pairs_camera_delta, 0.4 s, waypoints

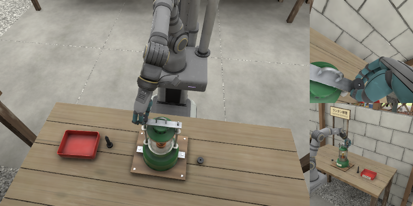R -35 51 684, 3 59 80, -52 70 -50, 20, tips 12 23 104, 18 54 105, 3 55 105. Base. Camera 868, -2 -60 -80

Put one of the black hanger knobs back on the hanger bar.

position x=-2 y=+1 z=-1 rotation rx=+1.0 ry=+32.1 rz=+44.2 grip=-15 thumb thumb_x=+3 thumb_y=+17 thumb_z=-5 index index_x=-1 index_y=-11 index_z=-3 middle middle_x=+0 middle_y=-5 middle_z=-1 | base forward=+0 left=+0 turn_left=+0.0
